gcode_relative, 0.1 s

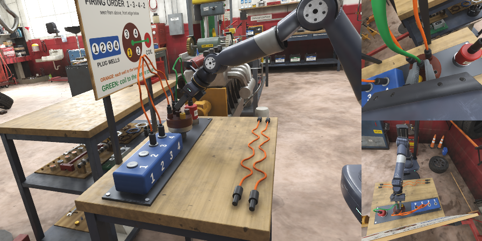R 697 -253 941, 69 -21 -70, -28 -96 1, 17. Camera 488 740 1221, 20 -93 -32, -98 -17 -10

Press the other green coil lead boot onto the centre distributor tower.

G91 G1 X-0.2 Y0.0 Z-3.8 A0.2 B0.2 C0.2 S0.4
